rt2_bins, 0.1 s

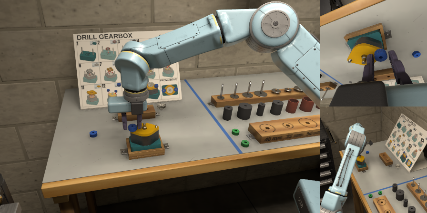R 672 -90 100, 0 0 -100, 95 31 0, 30. Base. Camera 505 486 506, 15 -85 -50, -98 -18 1

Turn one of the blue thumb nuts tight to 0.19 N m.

0 129 128 128 128 128 140 150 128 128 128
